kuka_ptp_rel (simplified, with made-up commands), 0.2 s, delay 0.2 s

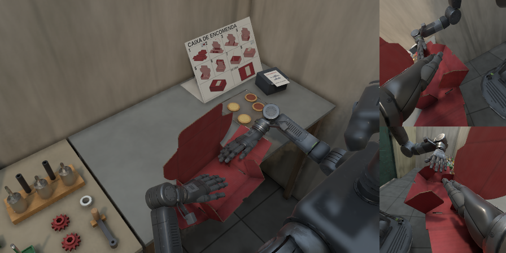R joints 24 21 -10 81 86 -96 -51, 402 -137 878, -34 42 -84, 28 90 33, 30, tips 56 104 74, 27 143 97, 4 153 102, -17 145 97, -40 123 85. L joints 19 31 -20 108 82 -87 -50, 352 113 903, -8 -23 -97, -4 97 -23, 30, tips 55 -104 74, 27 -144 96, 4 -154 102, -17 -145 97, -40 -123 85. Torso joints 351. Base. Camera -52 499 1838, 55 -44 -71, -62 -78 0

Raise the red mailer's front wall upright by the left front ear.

R: PTP_REL {A1 0.03, A2 -0.01, A3 -0.01, A4 -0.05, A5 -0.01, A6 0.00, A7 -0.02}
R: GRIP(29.5)
L: PTP_REL {A1 -3.02, A2 0.24, A3 0.51, A4 0.52, A5 0.36, A6 1.30, A7 -2.10}
L: GRIP(29.7)
L: SET_index({index_x 0.0, index_y -0.1, index_z -1.1})
